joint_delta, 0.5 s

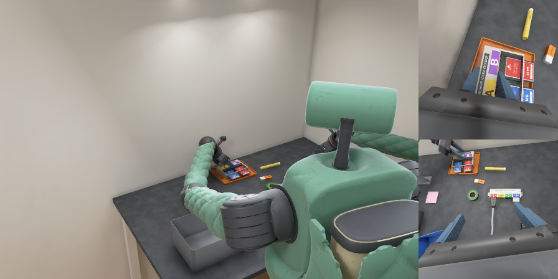R joints 35 73 -39 125 63 -58 -158, 707 -376 227, 58 28 -77, 44 -90 0, 110. L joints 60 4 -49 41 -105 64 -57, 1056 -80 38, 16 -63 -76, -97 -25 0, 39. Torso joints 714. Base. Camera -660 577 1150, 84 -27 -46, -31 -95 -2

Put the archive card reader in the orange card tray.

R500500500500500500500501 L500501499503499501502519 B500500500
